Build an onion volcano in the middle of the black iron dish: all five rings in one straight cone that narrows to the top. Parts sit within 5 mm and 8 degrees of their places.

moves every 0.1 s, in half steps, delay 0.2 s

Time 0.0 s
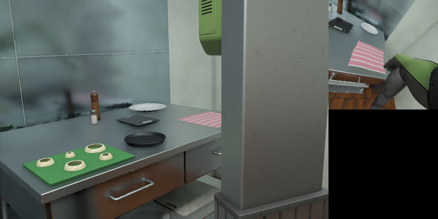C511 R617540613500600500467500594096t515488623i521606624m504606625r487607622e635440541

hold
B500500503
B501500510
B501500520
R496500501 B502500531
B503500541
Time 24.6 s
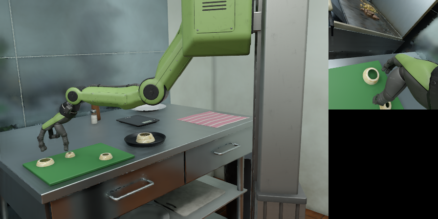C511 R392587517500600500401500514074t515502625i524591626m507591626r490540566e490535504

R485510489
hold
hold
hold
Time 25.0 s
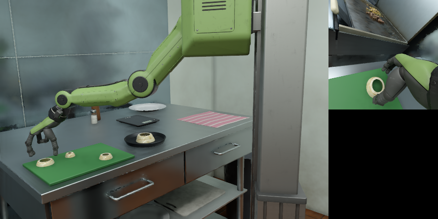C511 R386590513500600500400500508074t515502625i524591626m507591626r490540566e481528502

hold
hold
R500514500
R502526500500502498500
R502530500
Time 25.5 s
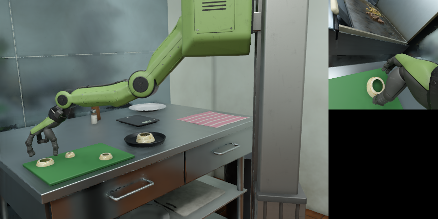C511 R386590513499600500400499508074t515502625i524591626m507591626r490540566e482528502

R500524500t500504500i500497500m500496500
R500518500t500512500i500489500m500488500
R500510500i500489500m500488500
R500504500t500511500i500489500m500488500
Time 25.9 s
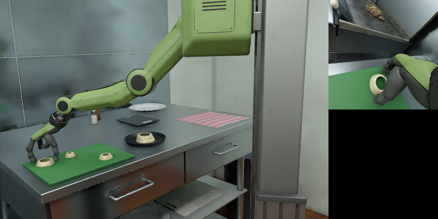C511 R386596512500600500400500509065t515507625i524587626m507587626r490540566e480527503

Rt500503500i500495500m500495500
Rt500497500i500495500m500500499
Rt500503499i500499499m500498499r500500499
Rt500505499r500500497
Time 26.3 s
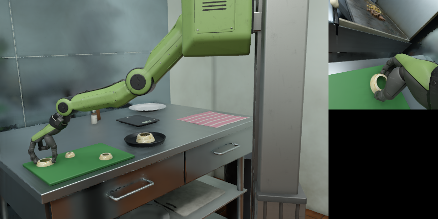C511 R386596512500600500400500509050t515513625i524578626m507578626r490540566e479526503

Rt500507500m500497500
Ri500498500m500496500r500500497
Rt500505500r500500497
R500498500
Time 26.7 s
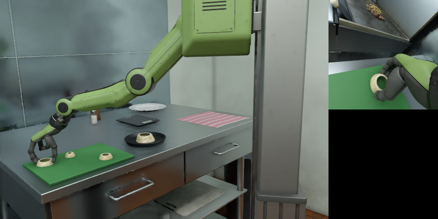C511 R386596512500600500400500509049t515514624i524578625m507578625r490540563e479526503

R500486500r500501498
R502470502
R517460511500502502500
R534460523500508502500
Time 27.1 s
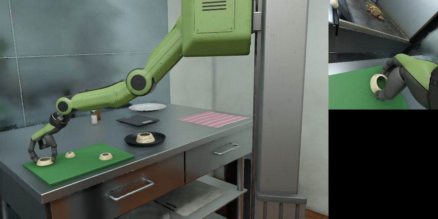C511 R386594513500600500400500509048t516514625i524577625m507578626r490541560e480527503

R558470543500514500500
R576480557500520500500
R585492564500522498500
R586494565500524498500
